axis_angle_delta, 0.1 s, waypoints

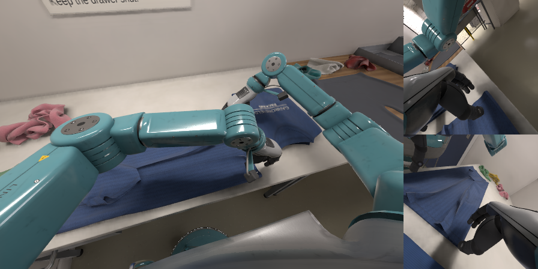R 512 -242 880, 0 0 -100, 0 100 0, 46, tips 15 16 124, 21 77 125, 4 78 125. L 310 -240 880, 0 0 -100, 0 100 0, 47, tips 15 -16 124, 21 -77 126, 4 -78 125. Base. Head -15 52. Camera 174 -19 1275, 59 -16 -79, -26 -97 0

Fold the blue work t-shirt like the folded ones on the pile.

right position: 0.0 0.0 -1.2; rotation: -0.57 -0.07 -0.82 0.3; thumb: 0.0 0.0 0.0; index: -0.1 0.1 -0.1; middle: 0.0 0.1 -0.1
left position: 0.0 0.0 -1.2; rotation: -0.63 -0.30 0.72 0.2; thumb: 0.0 0.0 0.0; index: -0.1 -0.1 -0.1
base: 0.0 0.0 0.0
